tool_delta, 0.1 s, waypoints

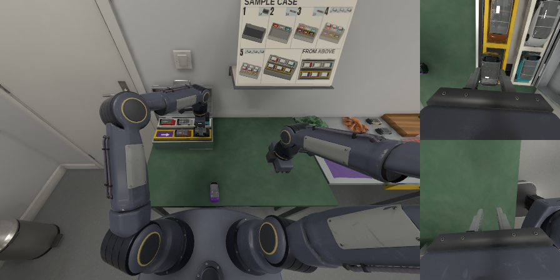R 262 549 271, 0 100 0, 0 0 -100, 30. L -48 572 515, 0 100 0, 0 0 100, 42. Base. Head 0 52. Camera 706, 0 79 61, 100 0 0

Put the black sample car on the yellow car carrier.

R500500500 L500511517500500501494 B500501500 E501499
